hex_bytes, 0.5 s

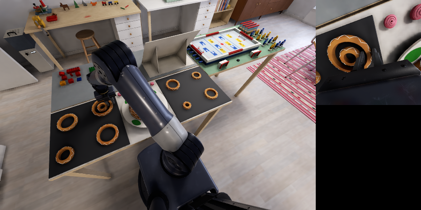R -311 668 448, 1 100 -1, 92 0 40, 24. Base. Camera 694, 0 84 54, 100 0 0

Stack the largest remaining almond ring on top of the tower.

8017FF81D800800800CE5800800800
